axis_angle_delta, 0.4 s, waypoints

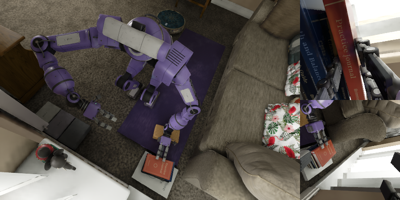R 538 40 557, -15 92 -37, 47 39 79, 128. L 509 418 155, 97 19 -14, 14 3 99, 31. Camera 764 274 1446, -45 -12 -88, -47 87 13

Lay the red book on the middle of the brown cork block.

right position: -0.1 0.0 0.1
left position: -3.2 -0.5 3.7; rotation: -0.52 0.63 0.57 0.3; gripper: 1.2
